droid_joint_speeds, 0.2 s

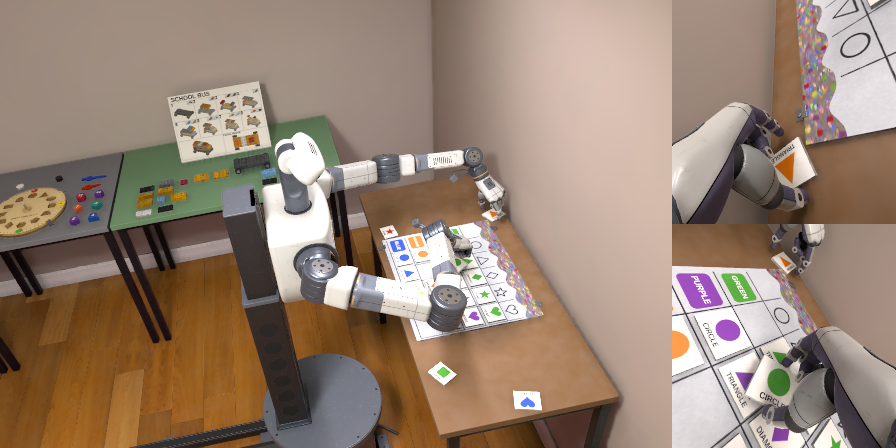R joints 76 23 -89 104 47 -66 55, 530 41 52, 0 0 -100, 84 54 0, 34, tips 15 12 124, 15 79 126, 6 44 71, -10 41 63, -21 40 57. L joints 75 24 -65 24 102 -67 -80, 746 281 27, 12 5 -99, -39 92 0, 49, tips 15 -3 125, 15 -91 125, 6 -43 74, -10 -40 66, -22 -39 59. Torso joints 595. Base. Camera 47 -1416 1474, 6 78 -63, 98 -16 -11

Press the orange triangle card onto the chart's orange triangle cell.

[-0.03, -0.61, 0.07, -0.56, -0.23, -0.46, 0.62, 0.67, 0.000, 0.000, 0.000, 0.000, 0.000, 0.000, 0.000, 0.000, 0.000, 0.000, 0.000, 0.000, 0.000, 0.000, 0.000, 0.00, 0.01, 0.00, 0.01, 0.00, 0.00, 0.01, 0.49, 0.000, 0.000, 0.000, 0.000, 0.000, 0.000, 0.000, 0.000, 0.000, 0.000, 0.000, 0.000, 0.000, 0.000, 0.000, 0.000, 0.000, 0.000, 0.00]
